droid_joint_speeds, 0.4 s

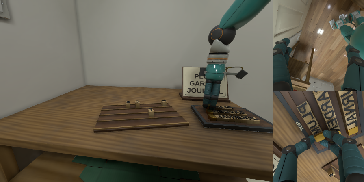R joints 27 132 -59 117 127 -37 -113, 256 -543 34, -1 4 -100, -20 98 4, 13, tips 0 -15 145, 12 17 147, -12 11 145. L joints -42 95 105 140 -47 109 -64, 194 339 275, 1 0 -100, -50 -87 -1, 126, tips 0 75 145, 12 -74 147, -12 -74 147. Torso joints 435. Base. Head -46 16. Camera 169 -67 199, 67 -69 -27, -72 -70 0

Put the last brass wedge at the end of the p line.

[0.00, 0.00, 0.00, -0.01, 0.01, -0.01, -0.01, 0.90, 0.000, -0.014, 0.003, 0.000, 0.023, 0.007, 0.000, 0.003, 0.000, 0.00, 0.00, 0.00, 0.00, 0.00, 0.00, 0.00, 0.00, 0.000, 0.000, 0.000, 0.000, 0.000, 0.000, 0.000, 0.000, 0.000, 0.000, 0.000, 0.000, 0.000, 0.00, 0.00]
